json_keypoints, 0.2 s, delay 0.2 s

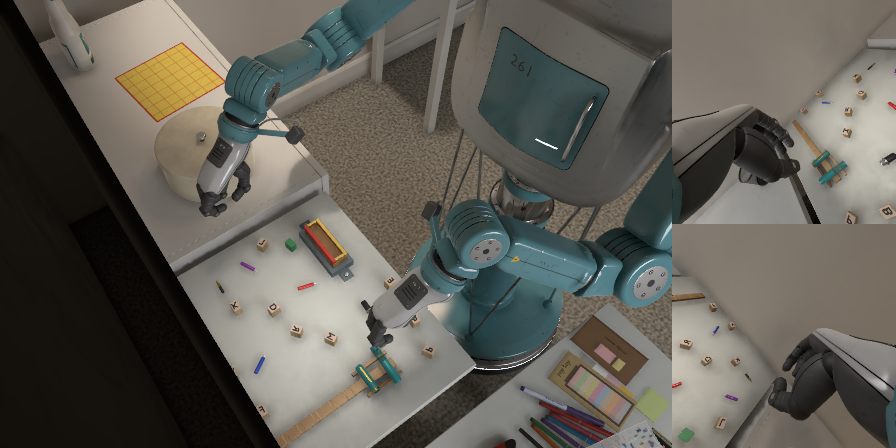R 591 -257 208, 0 0 -100, 100 6 0, 5, tips 18 32 106, 18 62 107, 6 43 75. L 541 87 192, -1 0 -100, -99 17 1, 19, tips 15 -30 124, 24 -64 125, 6 -63 125. Base. Camera 833 294 1020, -36 -41 -84, -73 68 -2
{"right": {"points": [590.8, -257.2, 327.6, 578.6, -258.3, 207.5, 604.0, -256.6, 207.6], "thumb": [17.6, 31.9, 106.1], "index": [17.9, 61.6, 107.4], "middle": [6.1, 43.3, 74.6]}, "left": {"points": [541.2, 86.0, 312.1, 521.5, 89.8, 192.2, 559.7, 83.2, 192.0], "thumb": [15.0, -29.8, 124.4], "index": [23.5, -63.9, 125.4], "middle": [5.9, -63.2, 125.1]}, "base": [0.0, 0.0, 0.000]}

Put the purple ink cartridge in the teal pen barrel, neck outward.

{"right": {"points": [591.6, -257.6, 288.4, 578.4, -258.3, 168.5, 604.0, -256.7, 168.4], "thumb": [17.6, 31.8, 106.1], "index": [17.4, 61.7, 107.4], "middle": [6.0, 43.2, 74.7]}, "left": {"points": [541.1, 86.1, 272.7, 521.5, 89.8, 152.8, 559.7, 83.3, 152.6], "thumb": [14.8, -29.5, 124.1], "index": [23.4, -63.7, 124.8], "middle": [5.9, -63.4, 125.2]}, "base": [-0.1, -0.3, 0.000]}
